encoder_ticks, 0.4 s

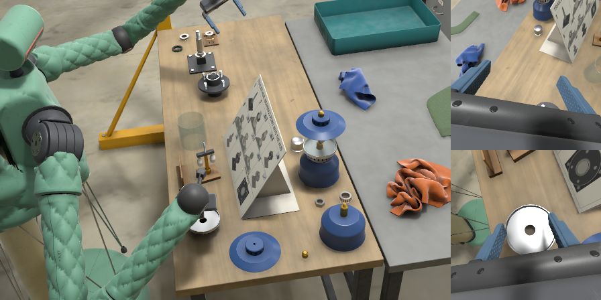R joints -32 45 53 136 -81 97 -42, 394 -512 98, 30 54 -79, 88 -48 0, 70. L joints 70 28 -39 98 -92 84 -40, 837 29 351, 19 -72 -66, -95 3 -31, 110. Torso joints 629. Camera -62 -1667 1388, 33 68 -65, 86 -50 -8
1690,2565,2654,3596,1124,3152,1566,70,2840,2367,1600,3157,999,3008,1594,110,629

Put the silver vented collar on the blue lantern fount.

1675,2538,2619,3587,1080,3135,1528,70,2840,2367,1600,3157,999,3007,1594,110,629
